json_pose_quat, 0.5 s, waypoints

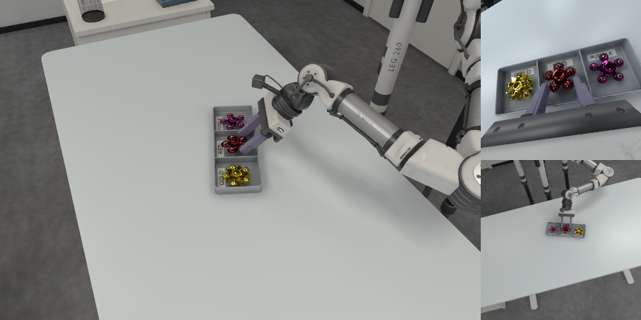R 500 -448 32, 27 -62 -74, -92 -40 0, 48. Camera 1166 -219 680, -66 -24 -71, -34 94 0
{"arm": {"position": [0.500, -0.448, 0.032], "rotation": [0.198, 0.781, -0.511, 0.300], "gripper": 0.048}}

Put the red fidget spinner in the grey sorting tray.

{"arm": {"position": [0.500, -0.447, 0.021], "rotation": [0.200, 0.780, -0.510, 0.303], "gripper": 0.039}}
